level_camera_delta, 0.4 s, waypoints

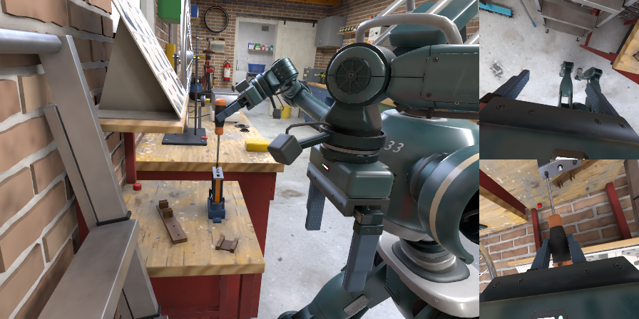R -42 156 847, -79 61 -2, 3 0 -100, 33. L 129 217 327, 0 100 0, -14 0 99, 110. Base. Camera 444, 2 32 95, 100 -6 0

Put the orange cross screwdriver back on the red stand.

R500496500500500500468 L500500500 B500500500
